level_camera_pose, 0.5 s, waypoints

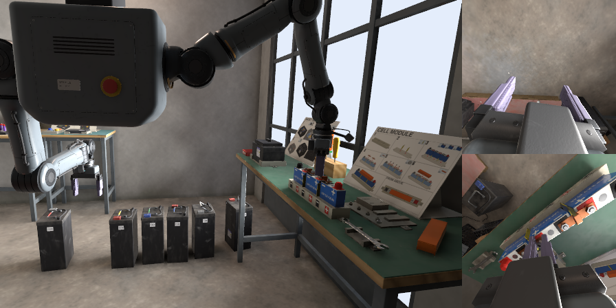R 325 237 965, 0 100 0, 28 0 96, 12. L -629 424 1188, 0 100 0, 100 0 6, 94. Base. Camera 1175, 1 19 98, 100 -3 0
R581559491500600500528500596012 L343606547500600500600500506094 B500500500

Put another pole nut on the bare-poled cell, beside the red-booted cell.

R583560493500600500599500511000
